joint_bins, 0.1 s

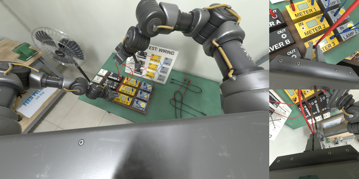R joints 93 13 -81 111 -70 -21 131, 521 55 364, 37 49 -79, -80 60 0, 3. L joints 76 36 -124 115 -15 -27 80, 439 105 88, 25 -53 -81, -91 -42 0, 12. Torso joints 875. Base. Camera 117 -5 733, 48 -5 -87, -9 -100 0

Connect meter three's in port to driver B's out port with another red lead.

128 128 128 128 128 128 128 1 127 128 128 127 129 128 127 0 128 128 128 128
